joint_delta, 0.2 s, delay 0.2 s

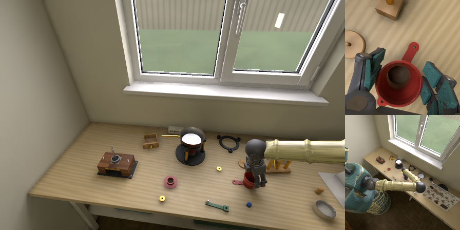R joints 124 77 27 125 66 75 143, 510 -514 58, -1 -30 -95, -100 4 0, 72. Torso joints 771. Base. Camera 136 -17 785, 79 -15 -59, -18 -98 0

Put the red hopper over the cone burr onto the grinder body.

R513506502506507513495490 B500500500
